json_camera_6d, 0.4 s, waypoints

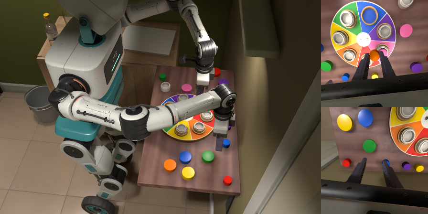R 226 132 1191, 8 65 75, 22 -75 63, 49. L 163 -43 1322, 0 63 77, 10 -77 63, 30. Base. Camera 1094, 0 -64 -77
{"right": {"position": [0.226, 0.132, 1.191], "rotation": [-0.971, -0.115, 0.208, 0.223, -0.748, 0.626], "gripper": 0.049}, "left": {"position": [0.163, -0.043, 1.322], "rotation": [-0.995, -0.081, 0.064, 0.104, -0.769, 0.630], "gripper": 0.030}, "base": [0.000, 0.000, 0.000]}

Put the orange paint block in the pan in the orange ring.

{"right": {"position": [0.245, 0.216, 1.148], "rotation": [-0.958, -0.125, 0.256, 0.262, -0.741, 0.618], "gripper": 0.049}, "left": {"position": [0.163, 0.025, 1.272], "rotation": [-0.995, -0.079, 0.068, 0.104, -0.766, 0.635], "gripper": 0.023}, "base": [0.000, 0.000, 0.000]}
